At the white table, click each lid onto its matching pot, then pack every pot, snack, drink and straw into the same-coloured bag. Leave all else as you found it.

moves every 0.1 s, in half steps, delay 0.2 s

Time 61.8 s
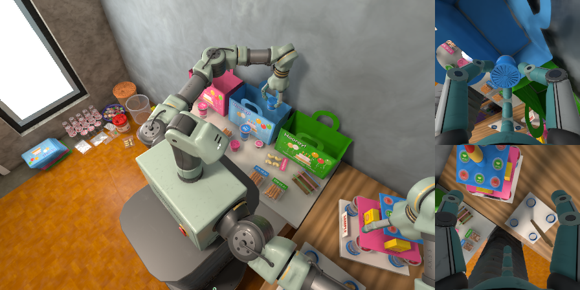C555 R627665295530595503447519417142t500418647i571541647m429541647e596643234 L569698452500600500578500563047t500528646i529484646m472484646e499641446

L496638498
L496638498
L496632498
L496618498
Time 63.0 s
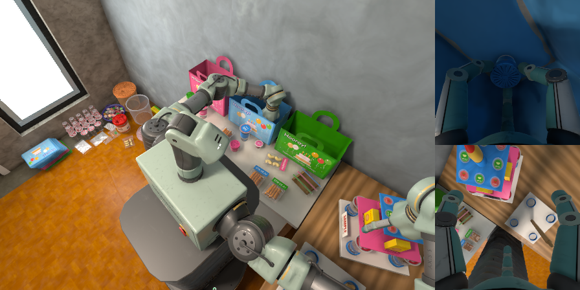C555 R627665295530595503447519417142t500418647i571541647m429541647e596643234 L569746451500600500578500563048t500528646i529483647m471483646e500671445

Lt500509500i505497500m494497500
Li503498500m497498500
Li501499500m499500500
hold
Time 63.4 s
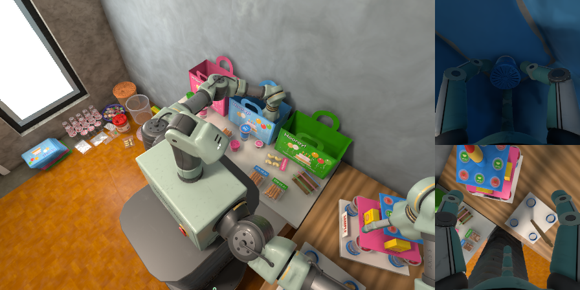C555 R627665295530595503447519417142t500418647i571541647m429541647e596643234 L569747451500600500578500563057t500534647i533482647m468481646e501671445

hold
L497460500e501490502
L497422500e498464507
L497376500
L497348500
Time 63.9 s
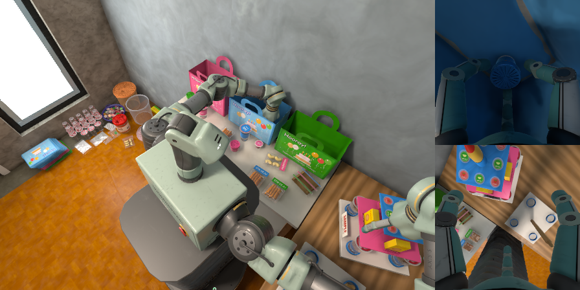C555 R627665295530595503447519417142t500418647i571541647m429541647e596643234 L569746451500600500578500563062t500539647i534481647m467481646e500671445

L496332498
L499330493t500504500i503498500m496498500
L512344468500514500500t500513500i511493500m489493500
L525368435498528501500t500518500i516491500m484491500
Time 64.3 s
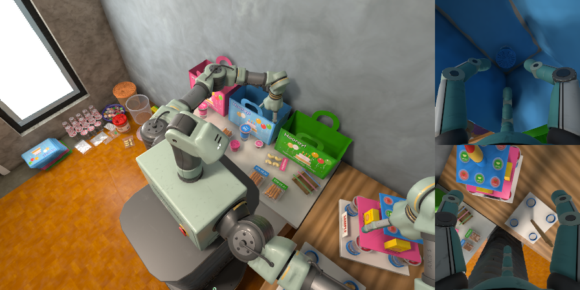C555 R627665295530595503447519417142t500418647i571541647m429541647e596643234 L569720451500600501578499563062t500539647i534481647m467481646e498654448

L528412393498546501500
L519456364498554501500
L491506351500554500500m497498500
L464540353500548500500i501499500
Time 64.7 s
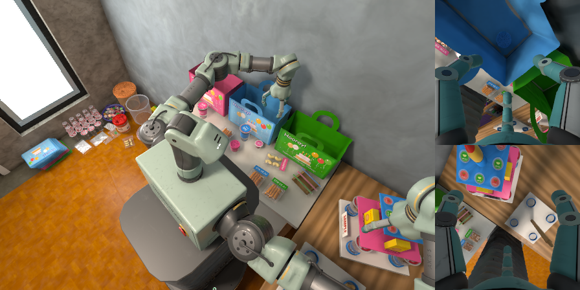C555 R627665295530595503447519417142t500418647i571541647m429541647e596643234 L573701443500600500585500553094t500556647i548473647m453473647e502643444

L441566360500542500500
L432578368499538498500
L429584371497536500500
L429588371497536500500e517574495
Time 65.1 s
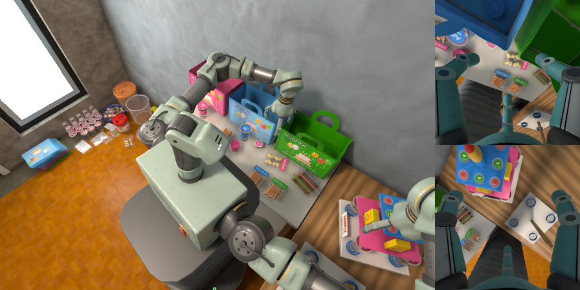C555 R627665295530595503447519417142t500418647i571541647m429541647e596643234 L569705419500600501596500526099t500558647i550471647m450471647e503644443

L429590374498534501500
L430588375497534500500
L434582385497530500500
L440572398499528498500
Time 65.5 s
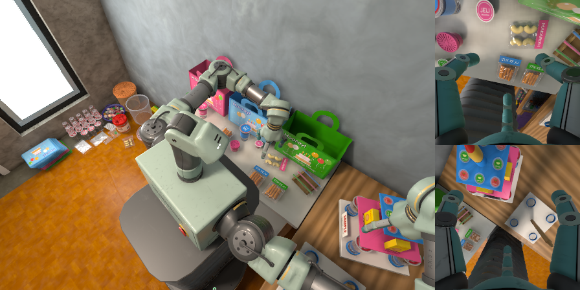C555 R627665295530595503447519417142t500418647i571541647m429541647e596643234 L558720398500600501600500506099t500558647i550471647m450471647e505655443

L450558419500522500500
L463544437500518500500
L477526462
hold
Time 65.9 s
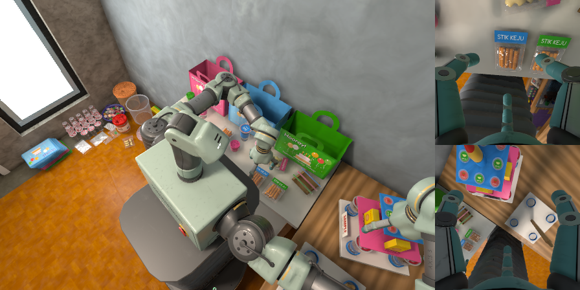C555 R627665295530595503447519417142t500418647i571541647m429541647e596643234 L548733380500600500599500489099t500558647i550471647m450471647e510665439

hold
hold
L497498500
hold
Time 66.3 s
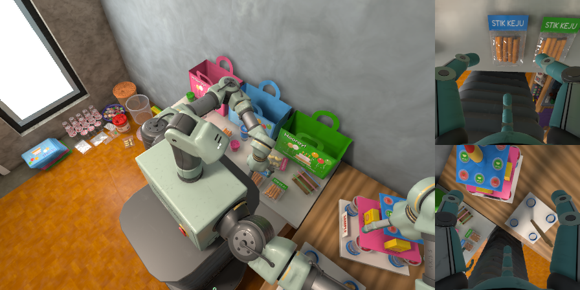C555 R627665295530595503447519417142t500418647i571541647m429541647e596643234 L545736375500600500599500485099t500558647i550471647m450471647e512668437

L497514500
L497544500
L497570500
L497584500
L497578500
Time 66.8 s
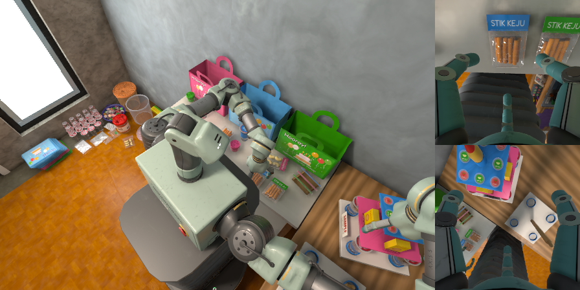C555 R627665295530595503447519417142t500418647i571541647m429541647e596643234 L545740375500600500599500485099t500558647i550471647m450471647e512670437

L497564500
L497542500t500491500i493504500m507504500
L497522500t500487500i490506500m510506500
L498508501i490506500m510506500
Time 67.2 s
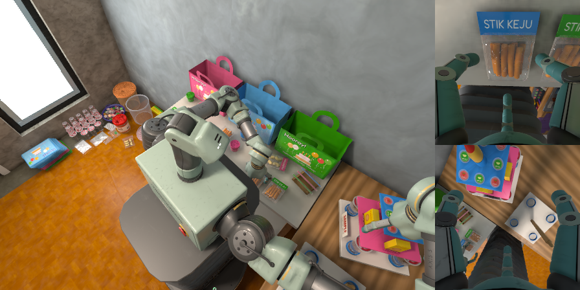C555 R627665295530595503447519417142t500418647i571541647m429541647e596643234 L545753375500600500599500485099t500557647i550471647m450471647e511679435

Lt500504500i499501500m501500500
Lt500501500i495505500m502501500
Lt500499500i493505500m503502500
Lt500493499i492506499m506504499
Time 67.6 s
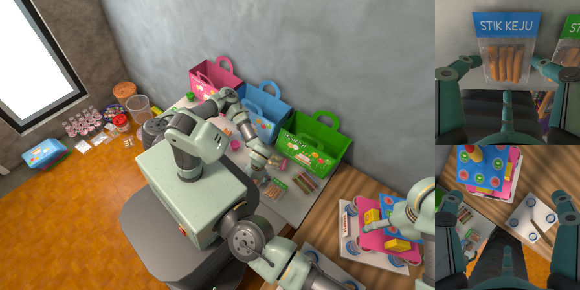C555 R627665295530595503447519417142t500418647i571541647m429541647e596643234 L545755375500600500599500485086t500552647i545473647m459476647e511680435

Lt500492499m506504499
L497492500t500491499i494506499m505503499
L497464503500498500500i494507500
L498430510500494500500t500493500i495508499
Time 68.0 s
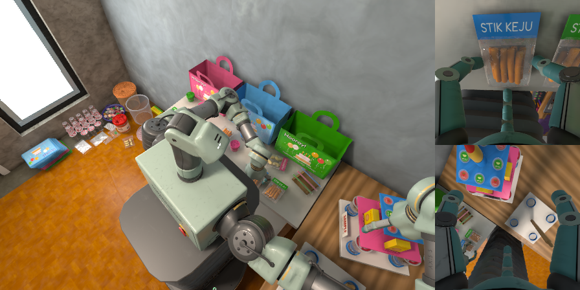C555 R627665295530595503447519417142t500418647i571541647m429541647e596643234 L545755375500600500599500485078t500551646i541474647m464480646e511681435

L501394528500484500500t500494500
L505372549500472500500
L506362567500460500500
L508360578500454500500
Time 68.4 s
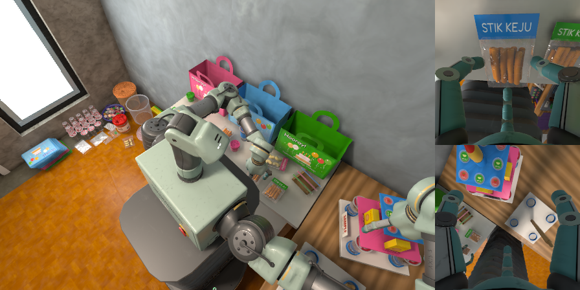C555 R627665295530595503447519417142t500418647i571541647m429541647e596643234 L545744378500600500599500490075t500549647i541475647m466481646e511675437

L507362584502450499500
L508364588502448499500
L508366591502446499500
L509368596500444500500
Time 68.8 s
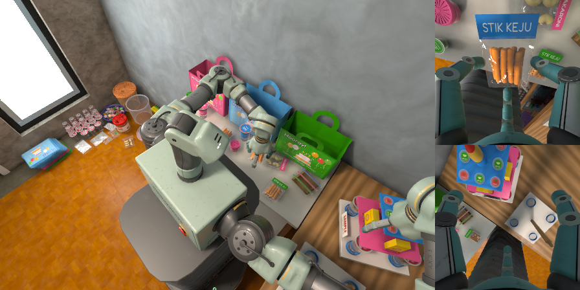C555 R627665295530595503447519417142t500418647i571541647m429541647e596643234 L548719393501600501598499520074t500549647i541476646m466481646e502656446

L509372598500444500500i496508499
L508376603500442500500
L508388612502442499500
L506404622502442499500
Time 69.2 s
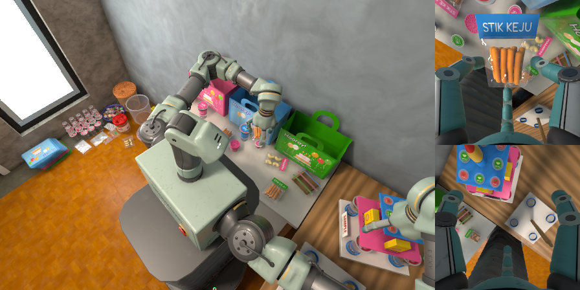C555 R627665295530595503447519417142t500418647i571541647m429541647e596643234 L550700407501600501589499546074t500549647i541476646m466481646e495646449

L502434639500440500500
L497462649500440500500
L494484657500440500500
L491494660500442500500
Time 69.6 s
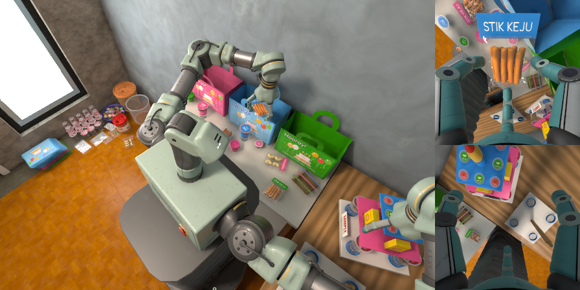C555 R627665295530595503447519417142t500418647i571541647m429541647e596643234 L551685427500600501568499573074t500549647i542477646m466481646e486636451

L488500659500442500500
L487508655500446500500
L487526634502452499500
L489544608502462499500
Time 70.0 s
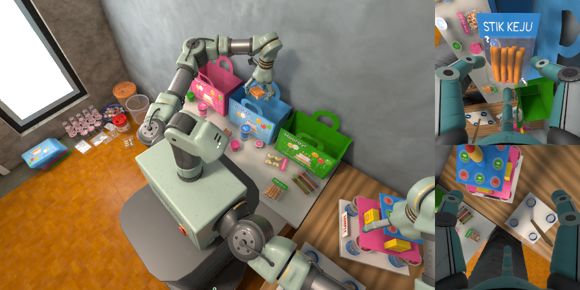C555 R627665295530595503447519417142t500418647i571541647m429541647e596643234 L551685453500600500540500592074t500549647i542477646m466481646e481635453

L493554570502474499500e512546505
L495554539
L495538515
L495518504
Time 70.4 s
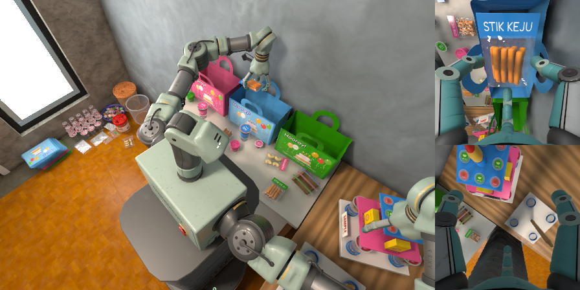C555 R627665295530595503447519417142t500418647i571541647m429541647e596643233 L550692471500600500520500598074t500549647i542477646m466481646e481639454

hold
hold
hold
hold
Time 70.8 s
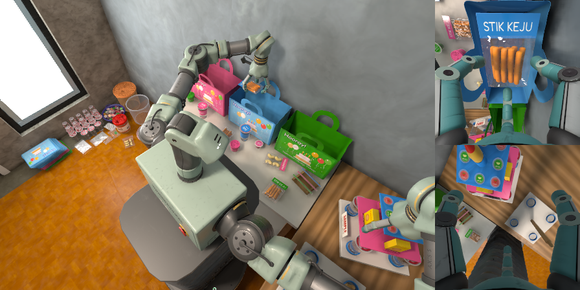C555 R627665295530595503447519417142t500418647i571541647m429541647e596643234 L550696472500600500519500598074t500549647i542477646m466481646e481643454

L497532500
L497570500
L497612500
L497638500
L497652500
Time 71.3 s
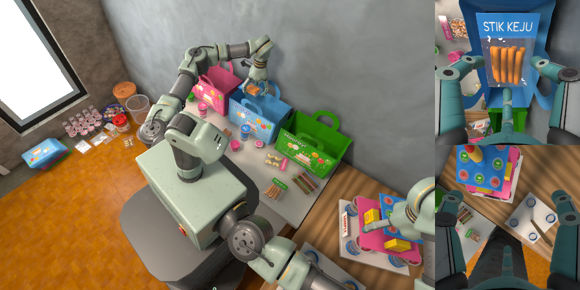C555 R627665295530595503447519417142t500418647i571541647m429541647e596643234 L550702472500600500519500598074t500549647i542477646m466481646e481646455

L496656498
L496654498
L497646497
L497630497
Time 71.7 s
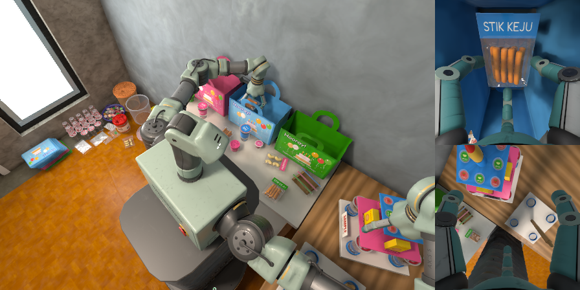C555 R627665295530595503447519417142t500418647i571541647m429541647e596643234 L550727472500600500519500598074t500549647i542477646m466481646e481660456

L497610500
L497582500
L497556500t500496500i496505500
L497532500t500499500i499502500
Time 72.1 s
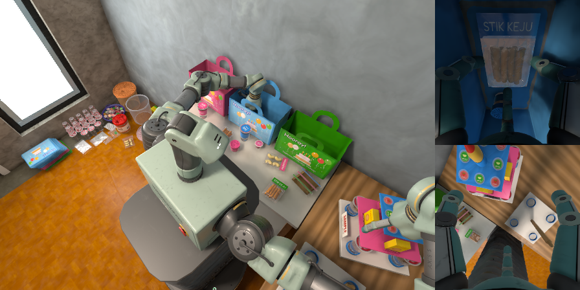C555 R627665295530595503447519417142t500418647i571541647m429541647e596643234 L550749472500600500519500598074t500549647i542477646m466481646e483674454

Lt500501500i501500500m499500500
Lt500502500i502499500m498499500
Lt500503500i503499500m496498500
L497498500t500504500i503498500m496497500
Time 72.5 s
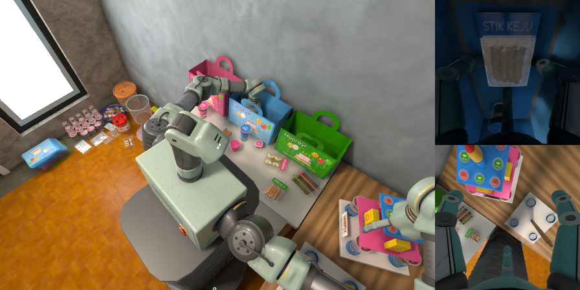C555 R627665295530595503447519417142t500418647i571541647m429541647e596643234 L550755472500600500519500598077t500551647i543476646m466481646e484678452

Lt500508500i507496500m487492501
Lt500506500i505496500
Lt500501500i502498500
L496482498m496498500
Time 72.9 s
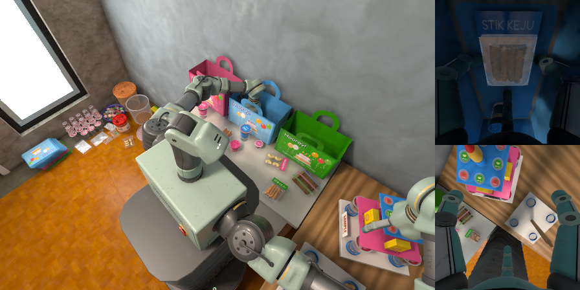C555 R627665295530595503447519417142t500418647i571541647m429541647e596643234 L550755472500600500519500598092t500557647i548473647m458475646e484679452

L496448498m498499500
L497404500
L497368500
L497344500
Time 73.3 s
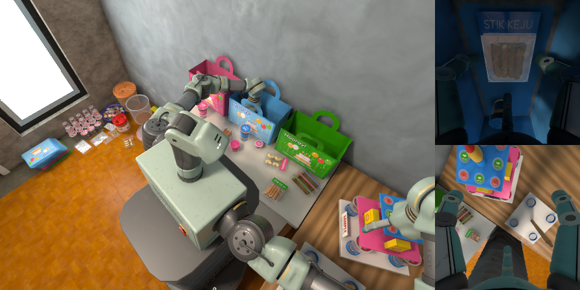C555 R627665295530595503447519417142t500418647i571541647m429541647e596643234 L550751472500600500519500598097t500557647i549472647m452472647e483677453

L499332498
L494328500
L489330502498502501500
L470334502498510501500t500501500i501499500m498499500
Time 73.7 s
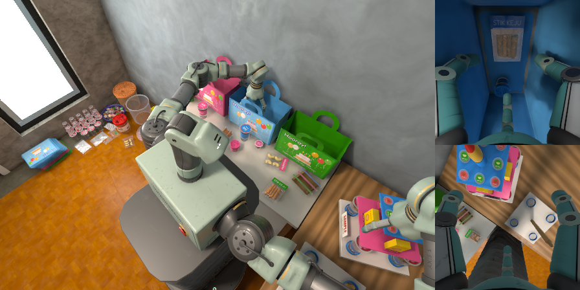C555 R627665295530595503447519417142t500418647i571541647m429541647e596643234 L550722472501600501519499598097t500557647i549472647m451472647e481659456

L448342501498524501500
L420358491499540498500
L394382476499554498500t500501500
L374424459499564498500
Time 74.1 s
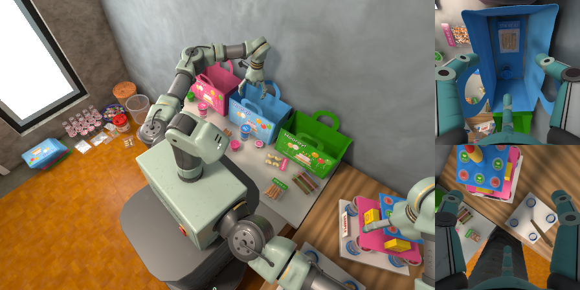C555 R627665295530595503447519417142t500418647i571541647m429541647e596643234 L545699472500600500526500597099t500557647i550471647m450471647e477646456

L363482447500570500500
L362536440498572501500
L368574440498572501500
L373594441498570501500
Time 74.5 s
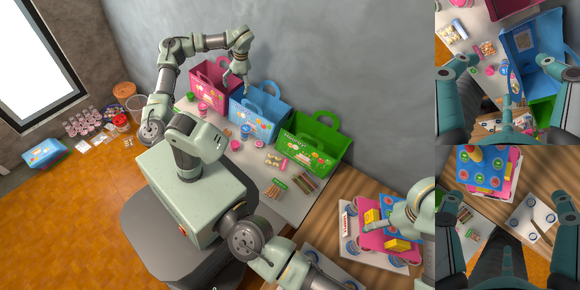C555 R627665295530595503447519417142t500418647i571541647m429541647e596643234 L525688466501600500559499581100t500558647i550471647m450471647e458637458

L376602441500566500500
L379604441500564500500
L379604441500564500500
L379604441500564500500
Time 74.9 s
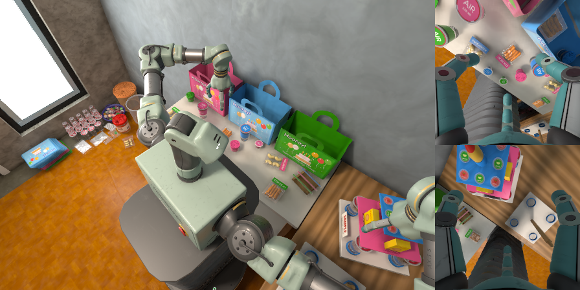C555 R627665295530595503447519417142t500418647i571541647m429541647e596643234 L504703457501600500585499552100t500558647i550471647m450471647e436645458

L380604443500564500500
L386600443500562500500
L397590449500556500500
L412576455500548500500
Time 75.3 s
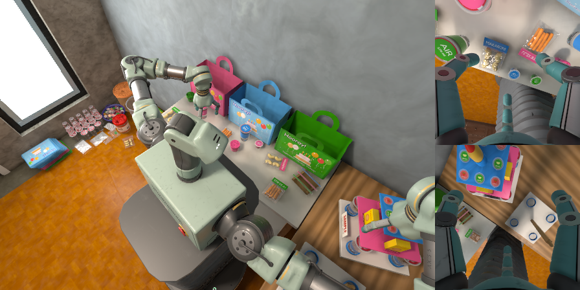C555 R627665295530595503447519417142t500418647i571541647m429541647e596643234 L485721448501600500598499518100t500558647i550471647m450471647e416654454

L429560464498538501500
L449542475498526501500
L471524485500514500500
hold
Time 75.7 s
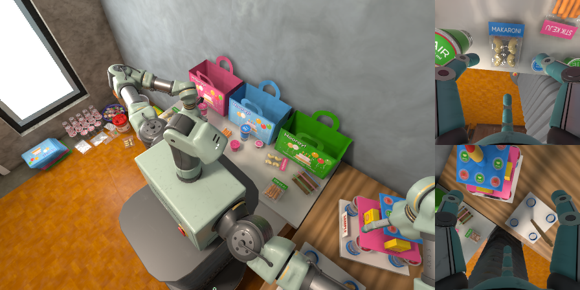C555 R627665295530595503447519417142t500418647i571541647m429541647e596643234 L470734441501600500600499491100t500558647i550471647m450471647e402659446

hold
hold
hold
L497528500
L497558500
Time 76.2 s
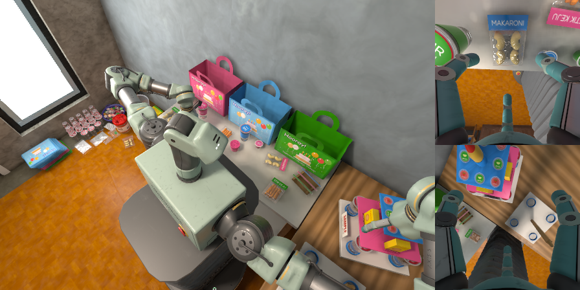C555 R627665295530595503447519417142t500418647i571541647m429541647e596643234 L468736440501600500599499486100t500558647i550471647m450471647e399660444

L497582500
L497584500500502500500
L499570498
L499554498t500495500i496502500m503502500
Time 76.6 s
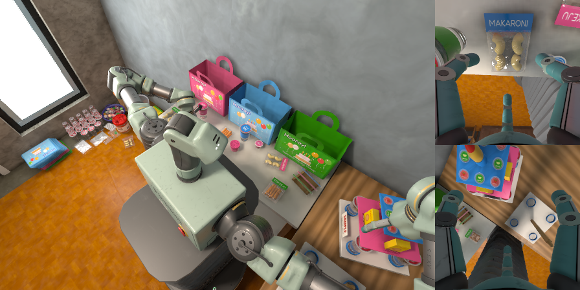C555 R627665295530595503447519417142t500418647i571541647m429541647e596643234 L468747440500600500599500486100t500558647i550471647m450471647e402662446

L499532498t500488500i490506500m510506500
Li490506500m510506500
L499504498t500492500i491505500m509505500
Lt500503500i497503500m501500500
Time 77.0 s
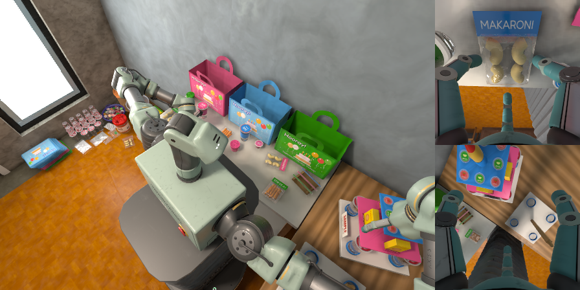C555 R627665295530595503447519417142t500418647i571541647m429541647e596643234 L468754440501600500599499486086t500551647i545473647m457475647e405664448

Lt500500499i493506500m503501500
Lt500499500
Lt500492499i492506499m506503499
Lt500491500i494506499m505503499
